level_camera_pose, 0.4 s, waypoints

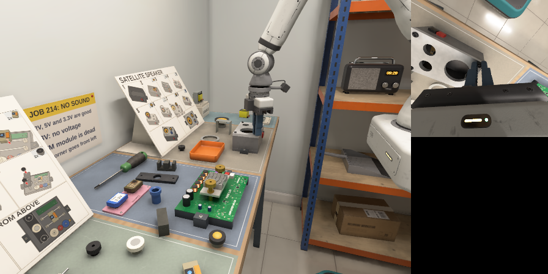R 172 277 781, 1 100 -1, 25 -1 -97, 8. Base. Camera 357, 0 35 94, 100 1 0
R543569445501600499525499403008 B500500500

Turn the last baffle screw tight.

R543569445500600500525499403023
